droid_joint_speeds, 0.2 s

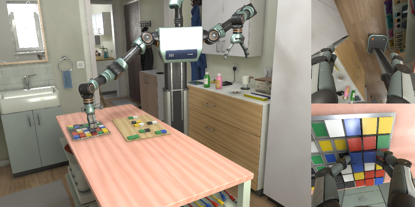R joints 20 48 51 49 -78 -47, 466 -628 33, 11 4 -99, 94 32 12, 59, tips 0 -39 145, 12 37 146, -12 37 146. L joints 13 121 139 -60 77 -48, 314 325 392, 0 0 -100, 0 -100 0, 126, tips 0 75 145, 12 -74 147, -12 -74 147. Torso joints 820. Base. Camera 1974 -424 564, -96 12 -26, 13 99 -4

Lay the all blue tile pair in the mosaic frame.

[-0.02, 0.03, 0.06, 0.03, -0.04, 0.03, 0.51, 0.000, -0.023, 0.000, 0.000, 0.021, 0.000, 0.000, 0.021, 0.000, 0.00, -0.01, 0.00, 0.00, 0.01, 0.00, 0.00, 0.000, 0.000, 0.000, 0.000, 0.000, 0.000, 0.000, 0.000, 0.000, 0.000, 0.000, 0.000, 0.00]
